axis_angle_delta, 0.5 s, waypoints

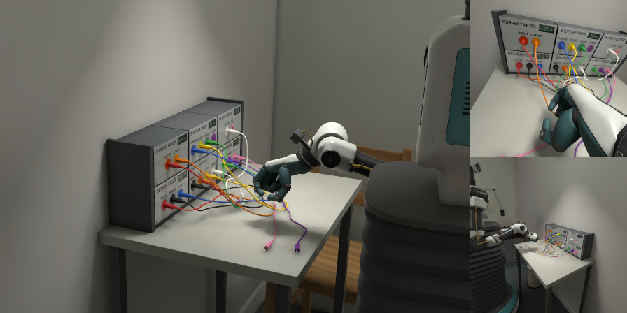R 404 -270 77, 28 37 -89, 85 -53 5, 7, tips 18 31 106, 18 63 108, 6 43 74, -10 41 66, -21 39 60. Base. Camera 102 1074 621, 26 -92 -30, -96 -28 2

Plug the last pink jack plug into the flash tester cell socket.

position: -4.5 10.3 -4.3; rotation: 0.06 0.04 1.00 30.6; gripper: 0.7; thumb: 0.0 0.0 0.1; index: 0.1 0.0 0.0; middle: 0.0 0.0 0.0; ring: 0.0 0.0 -0.1; little: 0.0 0.0 0.0
base: 0.0 0.0 0.0
